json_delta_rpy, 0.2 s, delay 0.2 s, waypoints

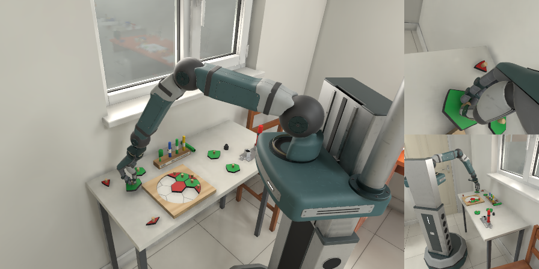R 573 -311 58, -25 6 -97, 87 -42 -25, 4, tips 15 37 125, 24 54 125, 6 58 125. Base. Camera 418 620 859, -13 -84 -52, -99 12 4

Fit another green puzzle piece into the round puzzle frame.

{"arm": {"position": {"x": -148.0, "y": -47.5, "z": 27.8}, "rotation": {"roll": -0.1, "pitch": 12.2, "yaw": 15.6}, "grip": 0.00, "thumb": {"thumb_x": 0.2, "thumb_y": 4.3, "thumb_z": -1.2}, "index": {"index_x": -0.5, "index_y": -2.0, "index_z": -0.7}, "middle": {"middle_x": 0.3, "middle_y": -2.3, "middle_z": -0.8}}, "base": {"forward": 0.4, "left": 0.0, "turn_left": 0.0}}
